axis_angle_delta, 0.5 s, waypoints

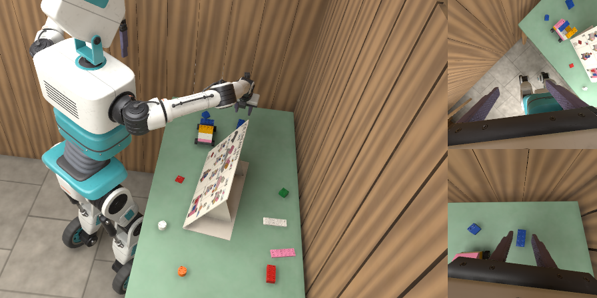R 683 -269 847, 37 17 -91, 41 -91 0, 50. L 272 137 1195, 0 0 -100, 0 -100 0, 128. Base. Camera -621 -1004 2182, 58 36 -74, 62 -78 11

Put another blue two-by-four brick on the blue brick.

right position: 0.1 0.0 -8.8; rotation: 0.05 0.32 0.95 1.6
left position: 0.0 0.0 0.0
base: 0.0 0.0 0.0
